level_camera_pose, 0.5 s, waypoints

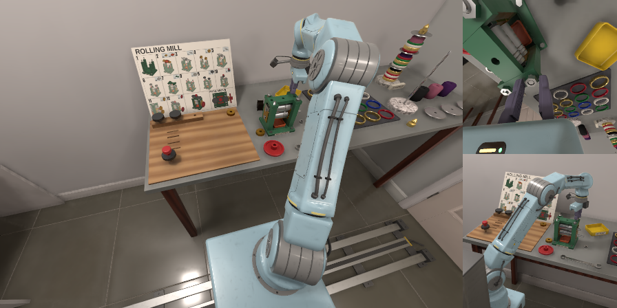R 252 393 675, 0 100 0, 6 0 100, 25. Base. Camera 558, 0 78 63, 100 0 0
R563598419500600500506500600025 B500500500

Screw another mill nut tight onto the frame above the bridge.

R560598417500600500415500553025
